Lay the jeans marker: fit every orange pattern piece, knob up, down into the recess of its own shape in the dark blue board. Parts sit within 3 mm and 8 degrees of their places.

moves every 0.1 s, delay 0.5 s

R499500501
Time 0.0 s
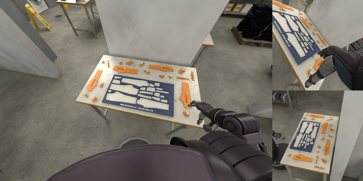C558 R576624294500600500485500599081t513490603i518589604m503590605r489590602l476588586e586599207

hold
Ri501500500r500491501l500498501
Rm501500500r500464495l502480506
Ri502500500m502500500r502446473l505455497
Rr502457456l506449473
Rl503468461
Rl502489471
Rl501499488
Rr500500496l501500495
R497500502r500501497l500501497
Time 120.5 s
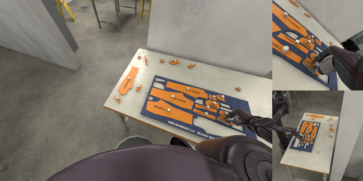C558 R619625287501600500548500588005t512528605i520545605m505547605r492533552l483532547e606553205

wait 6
R499500502
hold
hold
hold
hold
hold
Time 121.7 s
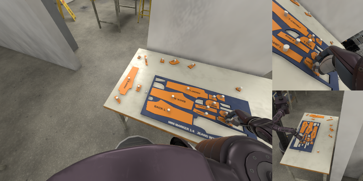C558 R619626287501600500548500588005t512528605i520545605m505547605r492533552l483532547e606554205

hold
R499501500503499500500
R499503500505498500500
R499505500
R499507501
R499506501
R499503501
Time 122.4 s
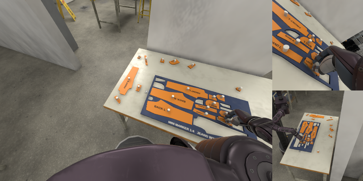C558 R619626287501600500547500588005t512528605i520545605m505547605r492533552l483532547e606554205

hold
hold
hold
hold
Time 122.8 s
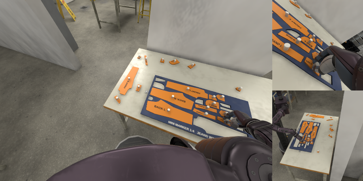C558 R619629287500600504546496589005t512528605i520545605m505547605r492533552l483532547e605556204

hold
Rt500502500i500499500m500499500
R499499500t500499500i500499500m500499500
R499498500t500498500i500502500m500502500
R498497501t500496500i500504500m500504500
R494491503500498500500t500492500i501513500m500511500r500500501l500500501
R488484507499496500500t500494500i500511500r500500502
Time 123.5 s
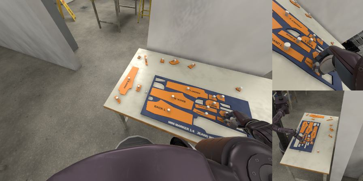C558 R619629287500600504546496589005t512528605i520545606m505547605r492533552l483532547e605557204

R473476514499491499500t500497499m500505499
R457473521499485499500i499502500l500500501
R445480526499481500500t500501500r499500501
R440491530499478500500e516504532
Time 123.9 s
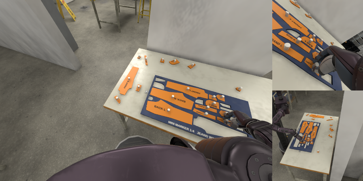C558 R619628287500600504546496589011t512525605i520548606m505550606r492533552l483532547e605556204

R439498531499478500500r500500501l500500501
R439500530499478500500
R439500530499478500500l500501501
R438500530500478500500
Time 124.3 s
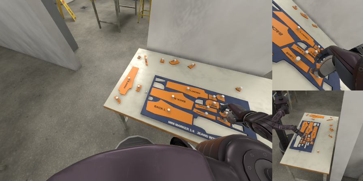C558 R606619293501600503531497595024t512521604i520557606m505557605r492533554l483532549e607551207

R438500530500478500500
R438500530499478500500
R438500530499478500500
R438500529500478501500
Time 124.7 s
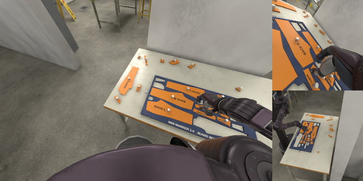C558 R580618305500600502499498600023t512521605i520557606m505557605r492533555l482532550e614553224

R438500529500478501500e473493573
R438500529500478500500e465490571
R438500530500478500500
R439502529500478500500
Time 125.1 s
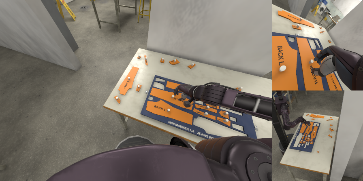C558 R555618317501600501468500595023t512521605i520557606m505557605r492533555l482533550e616553255

R443508527500479501500
R450514523501482501500
R465515515501488501500
R480511508501493500500e479503515
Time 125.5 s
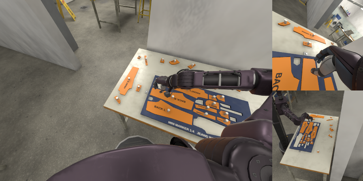C558 R529618329501600500440500580023t512521605i520557606m505557605r492533555l482533550e605550286

R493506503e492500506
hold
hold
hold
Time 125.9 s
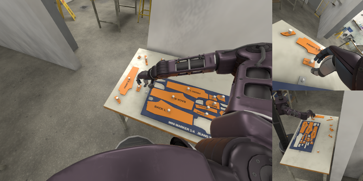C558 R507622340500600500420500560023t512521605i520557606m505557605r492533555l482533550e586549307

hold
hold
hold
R500500498
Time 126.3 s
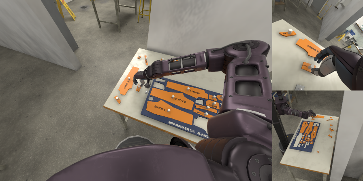C558 R504625341500600500418500557023t512521605i520557606m505557605r492533555l482533550e580550311

R500500497
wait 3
R499505500t500506500i500493500m500496501
R499510499
R499512499t500506499i500493499m500495500
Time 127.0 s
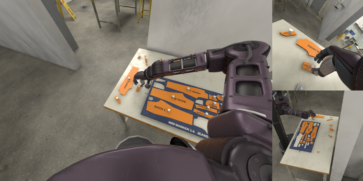C558 R504625341500600500418500557023t512521605i520557606m505557605r492533555l482533550e580550310

R499512499t500506500i500493500m500494500
R499509499t500505500i500494500m500494500
R499505499t501500500i500494500m500494500
R499502500t500503499i500497499m500498499
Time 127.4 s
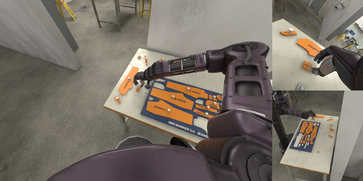C558 R504626341500600500418500557018t512524605i520554606m505555605r492533555l482533550e580551311

Rt501506498m500498498r500501499l500500498
Rr500500498
R500500499t500507498i499498499m500498499r500500498l500500498
Rm500497499r500500498l500500498
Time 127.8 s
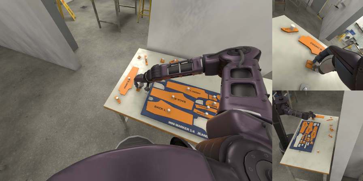C558 R504631341500600500418500557006t512529605i520547606m505549606r492533555l482533550e579554311

hold
hold
Rm500498500r500501499l501499500
Rt500505499
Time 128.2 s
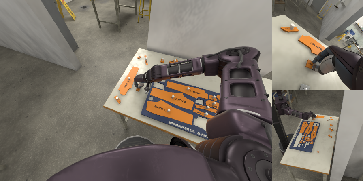C558 R504631341500600501418500557005t513530604i520545606m505549605r492534554l482533549e579555311

Rm500498499
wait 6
R500492499
R502483498500501500500
R512472493500505500500
R525466486500509500500
R542469478500515500500e542486465
R554478472500519500500
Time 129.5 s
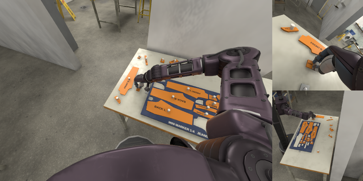C558 R504631341500600500418500557005t512530605i520545605m506549605r492535552l483532547e579555311

R558489470499521500500
R560496469499522500500
R561500469500523500500
R561501469500522499500
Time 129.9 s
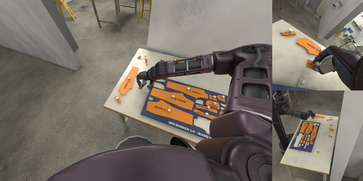C558 R510621338500600500422500563005t512530605i520545605m506550605r492535552l483532547e587549306

R561501469499522499500
R561500469499522499500
R561500469499523500500e503509415
R561501469500523500500e494508417
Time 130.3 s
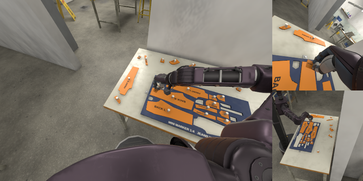C558 R533615327499600500444499583005t512530605i520545605m506550605r492535552l483532547e606550284

R559501470500522499500e487504428
R560500471499522499500e483499437
R561500471499522499500
R561500471500522499500
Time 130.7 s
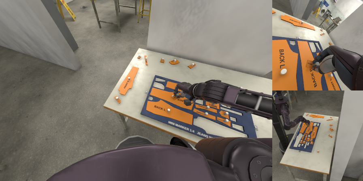C558 R559615315499600500473499596005t512530605i520545605m506550605r492535552l483532547e616554251

R561500470500522499500
R561501470500522500500e483493471
R560506471499522499500e487500480
R557513473500521499500e491506488
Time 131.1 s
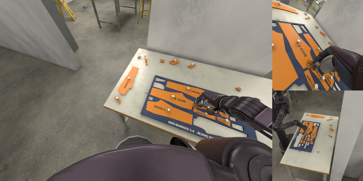C558 R588615301499600500509500600005t512530605i520545605m506550605r492535552l483532547e610555214

R547521478500517499500e495511494
R534525484500513499500e500510501
R518521492499507499500e503504504
R506513498499503500500e504500505
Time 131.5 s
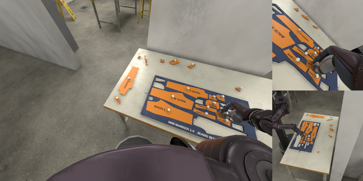C558 R611615290499600501536500593005t512530605i520545605m506550605r492535552l483532547e605552203

R500505500e502498502
hold
hold
hold
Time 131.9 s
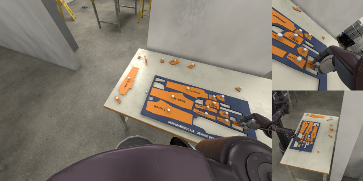C558 R631623280500600501559500581005t512530605i520545605m506550605r492535552l483532547e602555200

hold
hold
hold
hold
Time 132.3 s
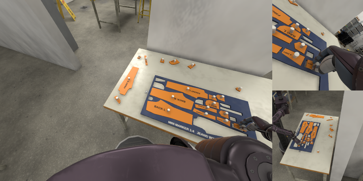C558 R633627279500600500561500579005t512530605i520545605m506550605r492535552l483532547e603555201

hold
hold
hold
R498500503
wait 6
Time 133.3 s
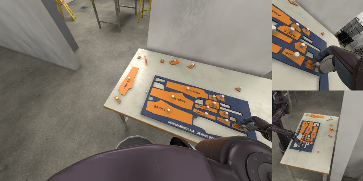C558 R633627279500600500561500579005t512530605i520545605m506550605r492535552l483532547e603555201

R500501501500501500500
R500502501500503500500
R500505501
R499507500
R499506500
hold
R499501501
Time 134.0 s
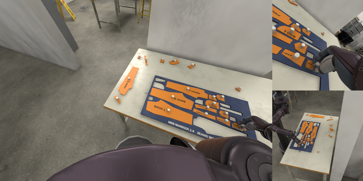C558 R633627280500600500562500578005t512530605i520545605m506550605r492535552l483532547e603556202

hold
hold
hold
hold
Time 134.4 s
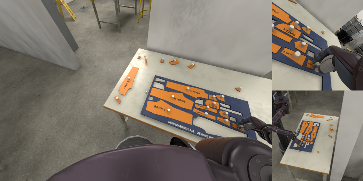C558 R633629280499600500563500578005t512530605i520545605m506550605r492535552l483532547e603557202

R499499501t500502500i500499500m500499500
Rt500501500i500500501m500499500
R499498501t500498500i500502500m500502500
R498497501t500496500i500504500m500504500
R494491503500498500500t500491499i501510498m500509499r500500501l500500501
R488483506500495500500t500493499i500511499m500507499r500500502
R474475514500489500500i500508500m500503500l500500502
R460473523500484500500t501499500r499500502
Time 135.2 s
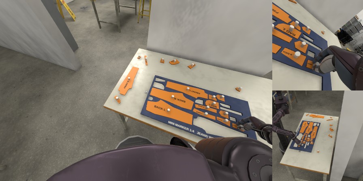C558 R633629280500600500563500578006t512529605i520546606m506550606r492535552l483532547e603558202

R448482529500480500500e508492512
R442492532500477500500i500499500e512500520
R442498533500476500500r500499501l500501501e515504527
R441500533500475500500e517505532
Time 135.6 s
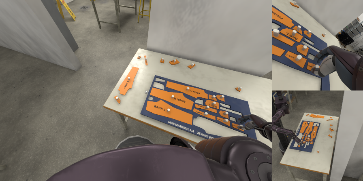C558 R630624281500600500559500581022t512522604i520556605m506558605r492535553l483532548e603555202

R441500533500476500500e517508540
R441500533500476501500
R441500533500476501500
R441500532500476501500
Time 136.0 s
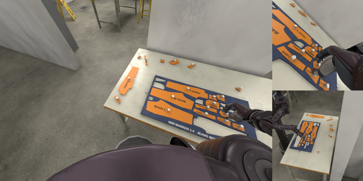C558 R609617293500600500532500595023t513521604i520557606m506557605r491534554l482532549e606550206

R441500532501476500500
R442500532501476500500
R441500532500476500500
R441500532500476500500
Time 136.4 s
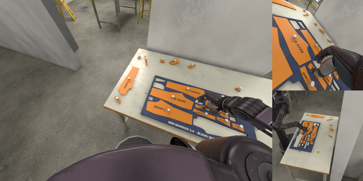C558 R584618306500600500497500600023t513521604i520557605m506557605r492534555l482533550e613553223

R441500532500476501500
R441499532500476501500e473494568
R441499532501476500500
R442499532501477500500
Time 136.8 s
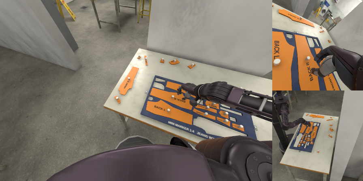C558 R560618319500600500463500593023t513521604i520557605m506557605r492534555l482533550e616553251

R441499531500476501500
R441499531500476501500
R442500532501476500500
R443502532501477500500
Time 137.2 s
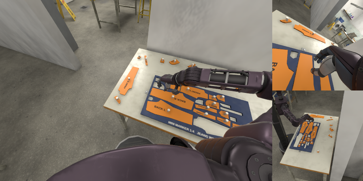C558 R536618332500600500433500575023t513521604i520557605m506557605r492534555l482533550e608551281

R446509529501478500500
R452515525501481501500
R467516516500487501500
R482512508500492500500
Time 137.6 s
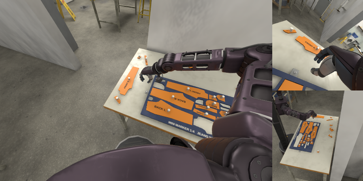C558 R511618345500600499412500547023t513521604i520557605m506557605r492534555l482533550e589548304

R494506502
R499502500
hold
hold
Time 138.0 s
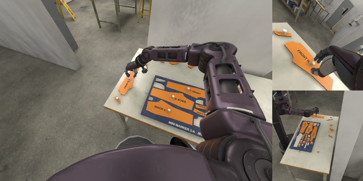C558 R490622357500600500402500520023t513521604i520557605m506557605r492534555l482533550e566555317

hold
hold
hold
R500499498
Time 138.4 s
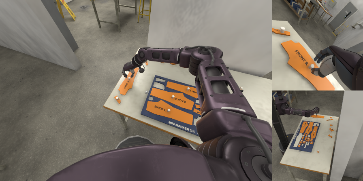C558 R487625358500600500401500515023t513521604i520557605m506557605r492534555l482533550e560560319

hold
R500500498
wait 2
R499504499t500505500i500494500m500494500
R499509499
R499512499i500494500m500494500
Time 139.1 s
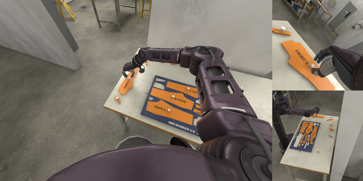C558 R488625358500600500401500515023t513521604i520557605m506557605r492534555l482533550e560559318

R499512499t500504500i500494500m500494500e497505500
R499509499t500504500i500494500m500494500
R499505499t500504500i499494499m500498499
Rt500501500i499495500m500498500
R500501499t500505499i499498499m499497499r500500499l500500499
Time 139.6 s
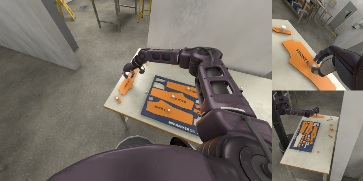C558 R488627358500600500401500515016t513525604i520553606m506553606r492534555l482533550e560561318

Rt500505498r500500498l500500498
Rm500498499r500500497
Rl500500498
Rl500500498
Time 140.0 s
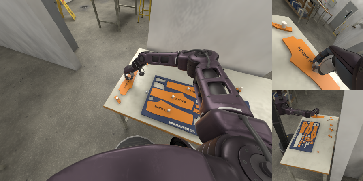C558 R487630358500600500401500515007t513528605i520547606m506547606r492534555l482533550e559562318

Rt500504499r500501499
hold
Rr500501499l501500500
hold
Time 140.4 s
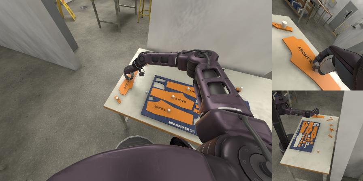C558 R488631358500600500401500515006t513528604i520546605m505547606r492534553l482533549e559563318

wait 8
R500491499
R502482497500501500500
R512471491500505500500
R526465484500509500500
R542467476501515500500
R554474470500519500500e555462471
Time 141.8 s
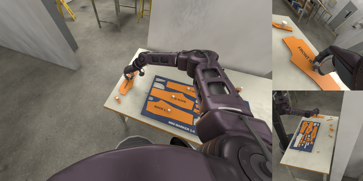C558 R488631358500600500401500515006t513528604i520546605m506547605r492535551l482533547e559563318

R559485466499521500500e556472463
R560494465499521500500e555490456
R559499465499521500500
R560500465500522500500
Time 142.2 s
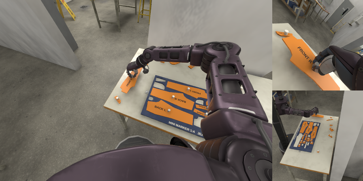C558 R496619354500600500403500524006t513528604i520546605m506547606r492535551l482533547e568554316

R561500464500522499500
R559500463499522499500
R558500462499522499500
R558500461499521499500
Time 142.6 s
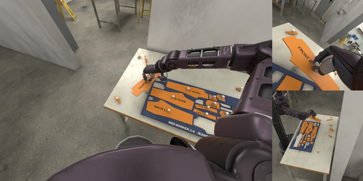C558 R523613339499600500417499555006t513528604i520546605m506547606r492535551l482533547e597544296

R557500460499521499500e511514413
R556500458499522499500e500511412
R556500457500522499500
R554501456500521499500
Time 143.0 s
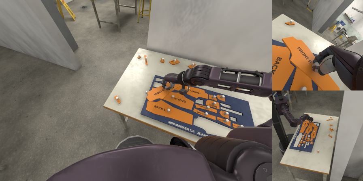C558 R545613326499600501435499576006t513528604i520546605m506547606r492535551l482533547e611549275

R554501454499522499500e474496423
R552501454499521499500e469493434
R551506454499521500500e471478447
R548513454499521500500e477464466
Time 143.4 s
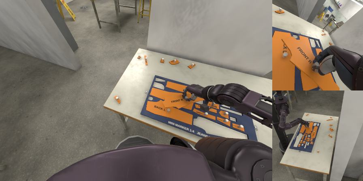C558 R572614308499600501465499594006t513528604i520546605m506547606r492535551l482533547e615557230

R540520462499518499500e487466483
R529525473499513499500e496483497
R515521486e500498500
R505513495500502499500e501505502
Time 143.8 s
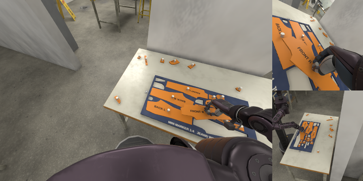C558 R591615291499600501492499600006t513528604i520546605m506547606r492535551l482533547e606556207

R500505499500501499500
hold
hold
hold
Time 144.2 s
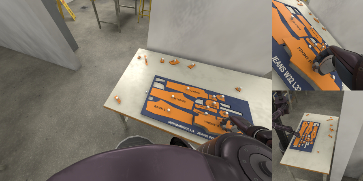C558 R607623277499600500514500599006t513528604i520546605m506547606r492535551l482533547e600544197

hold
hold
hold
hold
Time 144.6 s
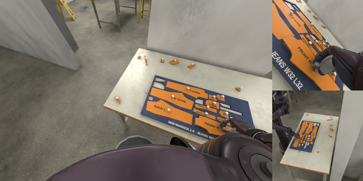C558 R608625276500600501516499599006t513528604i520546605m506547606r492535551l482533547e600545197

hold
hold
hold
R498500502
